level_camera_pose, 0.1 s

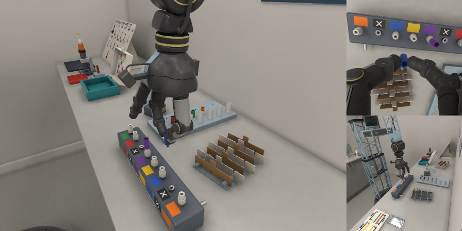R -20 267 393, -8 100 0, -56 -4 83, 7, tips 0 -16 175, 30 107 171, 0 15 177, -30 94 176. Base. Camera 434, -1 50 87, 100 2 0
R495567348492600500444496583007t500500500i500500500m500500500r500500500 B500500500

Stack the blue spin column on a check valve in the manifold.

R492570342492600500447496585000t500515494i500502499m500476489
